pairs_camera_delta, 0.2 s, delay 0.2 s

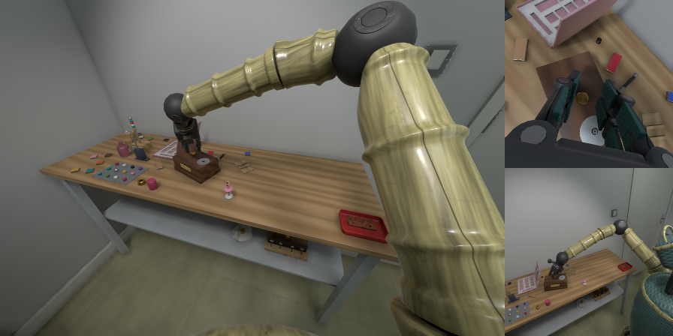R -259 -99 728, -15 36 92, 96 -16 22, 35. Head -2 35. Camera 468, 0 -82 -57

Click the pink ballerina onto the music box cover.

position x=+54 y=+32 z=-57 rotation rx=+0.7 ry=-2.5 rz=-1.6 grip=+6
